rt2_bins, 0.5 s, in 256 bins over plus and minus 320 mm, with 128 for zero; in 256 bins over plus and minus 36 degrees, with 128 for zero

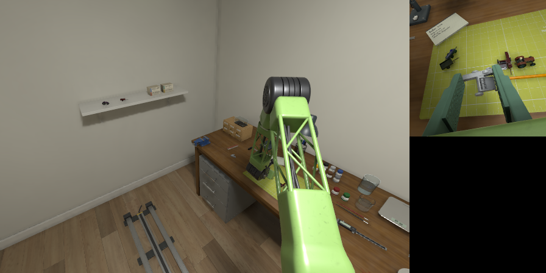R 926 -21 121, 65 -46 -60, -58 -81 0, 43. Base. Camera 28 214 906, 83 18 -53, 21 -98 0

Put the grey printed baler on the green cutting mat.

0 134 132 116 127 129 111 174 128 128 128
